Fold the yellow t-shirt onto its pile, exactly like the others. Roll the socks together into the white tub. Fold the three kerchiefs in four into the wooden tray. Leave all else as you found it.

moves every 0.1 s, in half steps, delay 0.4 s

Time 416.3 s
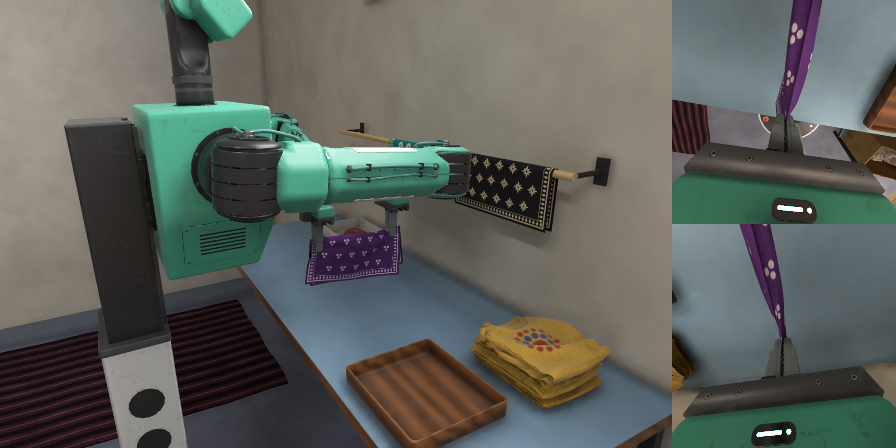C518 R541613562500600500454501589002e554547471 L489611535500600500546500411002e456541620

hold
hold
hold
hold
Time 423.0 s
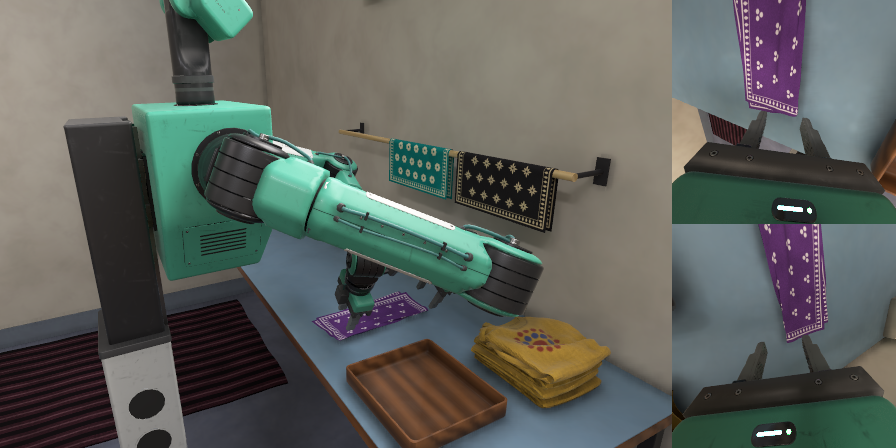C518 R559640518478587544461451578052e561571404 L506643501480589540529545415050e500565566

R500440452489500495500 L502484517488538499500e493472529
R499460471493500496500 L502484523488538499500
L501484527488536499504
R498498501 L502486532486536498500
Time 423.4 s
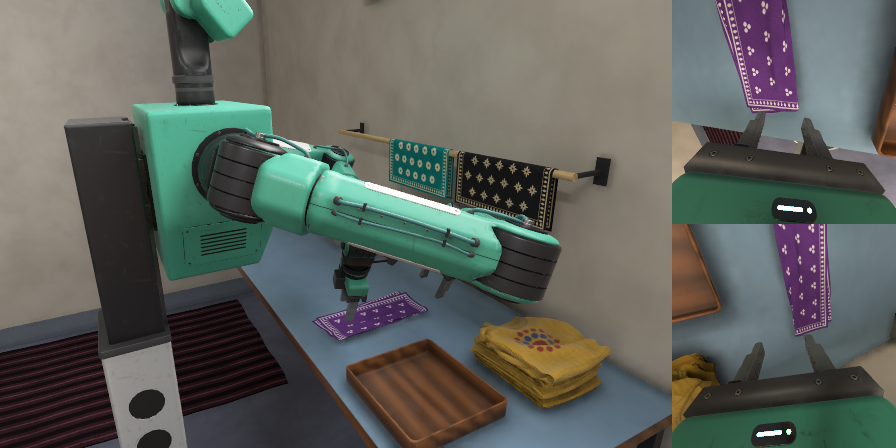C518 R560627507482592535458460582060e562562396 L507637502487594531513533407054e498561573

R498500501 L503486536486536498500
L504486540488536499500
L503488544488536499504
L504490549486536498500
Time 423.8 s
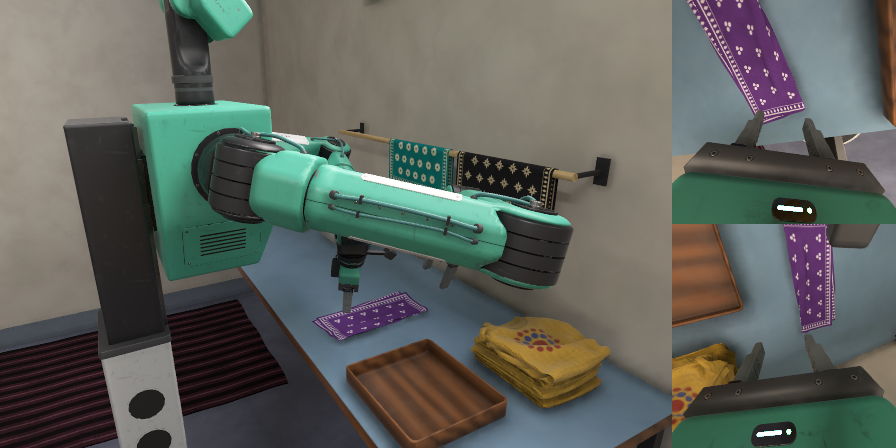C518 R560619500485594531458466584060e562555392 L508635505494596527490526404058e496555580

L503490552486538498500
L504490559488538499500e447470561
L505490561488536499504
L506492564486536498500
